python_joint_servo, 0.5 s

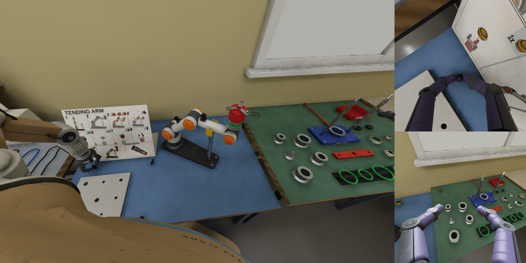R joints 140 64 -125 120 -45 -18 -139, 530 -340 448, 85 15 -51, 17 -99 0, 66, tips 0 -42 146, 0 41 147. L joints 68 84 -123 81 -35 -12 -89, 179 685 16, -1 29 -96, 100 1 0, 9, tips 0 12 146, 0 -14 146. Torso joints 545. Base. Head 24 47. Camera 90 34 662, 62 28 -73, 41 -91 0
right.servo_j([2.439, 1.124, -2.186, 2.091, -0.784, -0.320, -2.430])
right.gripper.move(0.066)
right.move_thumb(0.000, -0.042, 0.146)
right.move_index(0.000, 0.041, 0.147)
left.servo_j([1.191, 1.469, -2.150, 1.419, -0.610, -0.213, -1.550])
left.gripper.move(0.009)
left.move_thumb(0.000, 0.012, 0.146)
left.move_index(0.000, -0.014, 0.146)
torso.move(0.545)
base.move(0.000, 0.000, 0.000)
head.move(0.420, 0.819)

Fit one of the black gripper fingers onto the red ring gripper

left.servo_j([1.261, 1.575, -2.084, 1.592, -0.686, -0.334, -1.590])
left.gripper.move(0.000)
left.move_thumb(0.000, 0.004, 0.142)
left.move_index(0.000, -0.002, 0.142)
